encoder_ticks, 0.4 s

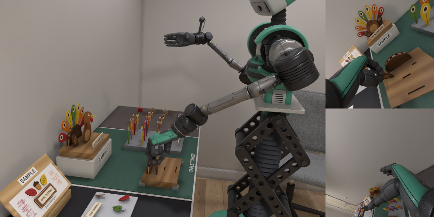R joints 8 43 14 123 -87 48 -118, 471 -200 458, 16 99 -1, 99 -16 -5, 96, tips 15 -12 123, 21 106 124, 4 106 125, -13 107 122, -28 104 102. L joints 77 95 -111 112 29 -26 61, 404 451 84, 9 7 -99, -99 -6 -9, 0, tips 15 -41 124, 23 -53 125, 6 -53 125, -10 -38 58, -22 -42 51. Torso joints 343. Base. Camera 202 1407 589, 19 -93 -30, -98 -21 5
2142,2539,2213,3443,1054,2596,708,96,15,-12,123,21,106,124,4,106,125,-13,107,122,-28,104,102,2929,3132,787,3324,2377,1753,2738,0,15,-41,124,23,-53,125,6,-53,125,-10,-38,58,-22,-42,51,343,0,0,2048

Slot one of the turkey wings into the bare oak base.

2143,2539,2212,3443,1054,2595,708,96,15,-12,123,21,106,124,4,106,125,-13,107,122,-28,104,102,2927,3123,783,3313,2367,1759,2751,0,17,-60,115,21,-42,120,5,-44,120,-10,-38,58,-21,-41,52,343,0,0,2048
